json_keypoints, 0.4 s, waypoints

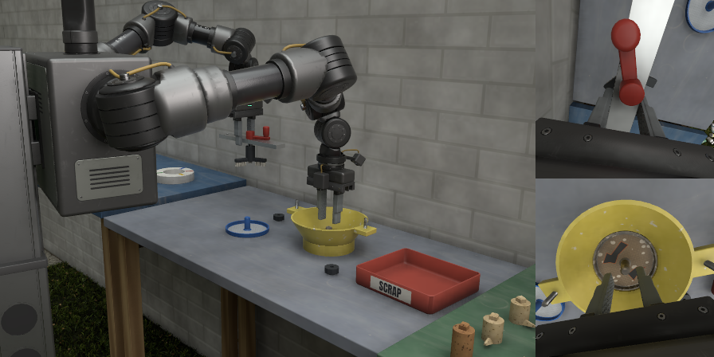R 591 -79 78, -1 0 -100, 26 -97 0, 34. L 586 356 197, 0 0 -100, -97 -25 0, 35. Base. Camera -201 -1177 508, 48 84 -24, 87 -49 0
{"right": {"points": [591.9, -79.0, 198.2, 583.8, -52.9, 78.2, 597.8, -105.6, 78.2]}, "left": {"points": [585.9, 355.7, 316.5, 559.1, 348.5, 196.5, 612.8, 362.6, 196.5]}, "base": [0.0, 0.0, 0.000]}

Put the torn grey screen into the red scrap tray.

{"right": {"points": [590.4, -79.8, 162.4, 582.9, -53.5, 42.4, 596.9, -106.2, 42.4]}, "left": {"points": [584.8, 356.1, 318.2, 562.6, 349.6, 198.2, 607.6, 361.4, 198.2]}}
